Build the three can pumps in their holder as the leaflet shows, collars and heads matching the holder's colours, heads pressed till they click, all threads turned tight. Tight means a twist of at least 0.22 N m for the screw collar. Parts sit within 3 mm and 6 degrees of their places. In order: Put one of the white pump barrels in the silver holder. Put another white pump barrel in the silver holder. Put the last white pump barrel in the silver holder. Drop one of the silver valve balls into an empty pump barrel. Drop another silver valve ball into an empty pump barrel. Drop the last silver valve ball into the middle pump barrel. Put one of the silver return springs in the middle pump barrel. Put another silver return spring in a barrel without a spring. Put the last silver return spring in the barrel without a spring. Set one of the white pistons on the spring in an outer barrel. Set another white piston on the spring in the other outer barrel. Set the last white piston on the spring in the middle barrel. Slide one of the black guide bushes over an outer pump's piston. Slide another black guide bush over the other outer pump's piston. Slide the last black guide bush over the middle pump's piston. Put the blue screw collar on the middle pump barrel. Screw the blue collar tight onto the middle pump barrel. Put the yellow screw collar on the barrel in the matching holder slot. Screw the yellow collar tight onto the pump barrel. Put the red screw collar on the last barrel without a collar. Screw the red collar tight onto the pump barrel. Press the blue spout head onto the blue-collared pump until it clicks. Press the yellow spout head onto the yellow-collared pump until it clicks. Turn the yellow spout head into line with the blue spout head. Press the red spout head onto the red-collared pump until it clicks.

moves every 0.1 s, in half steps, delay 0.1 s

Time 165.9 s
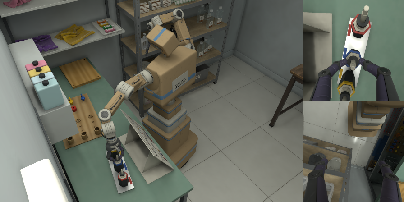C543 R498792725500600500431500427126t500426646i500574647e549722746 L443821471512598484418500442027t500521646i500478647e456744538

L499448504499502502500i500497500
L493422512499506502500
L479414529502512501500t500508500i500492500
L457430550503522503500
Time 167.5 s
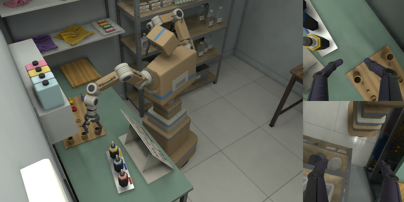C543 R498792725500600500431500427126t500426646i500574647e549722746 L399812517490597479401493515054t500536646i500465647e455723554

L429524579493536505500
L429522579493538505500
L430522577493536505500
L427522577492536504500
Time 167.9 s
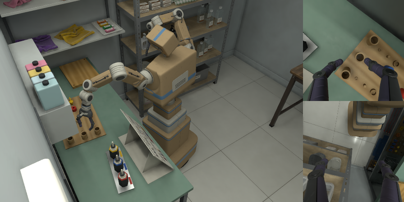C543 R498792725500600500431500427126t500426646i500574647e549722746 L383818533483596478409493540054t500536646i500465647e446724558

L430522577491536505500
L430522577489536504500
L431520576489536504500
L430520577489536504500
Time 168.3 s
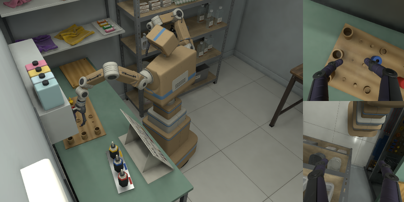C543 R498792725500600500431500427126t500426646i500574647e549722746 L367823550475594477422495563054t500536646i500465647e434727565

L436528569490532502500
L450538555492524504500
L468540536495516503500
L486532517
